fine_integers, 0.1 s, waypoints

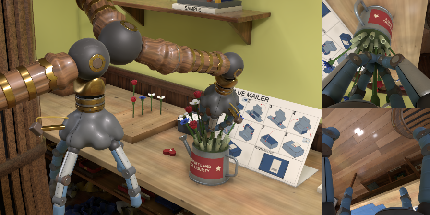R 497 -235 327, 0 0 -100, 0 100 0, 195, tips 0 -110 179, 109 0 179, 0 109 179, -109 0 179. L 492 452 230, -30 35 -89, 13 -91 -40, 0, tips 0 9 179, 10 0 178, 0 -10 179, -10 0 179. Camera 1037 -911 816, -46 82 -34, 87 49 2
49685,-23458,32674,-2,-31399,-8,19540,0,-10960,17892,10938,2,17899,2,10938,17899,-10938,2,17899,49156,45190,23045,-27169,-2675,3750,0,0,881,17898,1041,4,17845,11,-1041,17883,-958,-3,17896

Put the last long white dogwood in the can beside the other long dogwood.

49690,-23427,32682,-11,-31398,11,19540,0,-10955,17894,10935,2,17900,2,10935,17900,-10935,2,17900,48342,45823,22445,-27183,-2701,3591,61,0,59,17415,-135,-12,17189,40,168,17177,248,58,17193
